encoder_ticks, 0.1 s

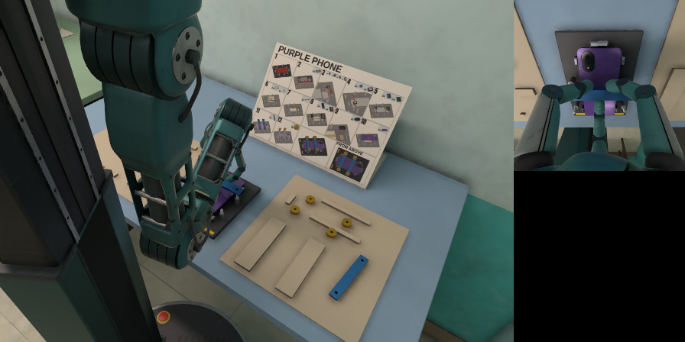R joints -70 -8 128 29 -91 140, 125 282 69, 0 0 -100, 47 -88 0, 26, tips 0 -20 152, 18 10 151, -21 12 152. Torso joints 731. Base. Camera 212 -382 719, 0 73 -68, 100 5 6
1250,1962,3502,2374,1015,3643,26,0,-20,152,18,10,151,-21,12,152,731,0,0,2048

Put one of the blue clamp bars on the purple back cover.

1251,1962,3499,2376,1016,3640,11,-1,-17,151,14,12,150,-12,5,148,731,0,0,2048
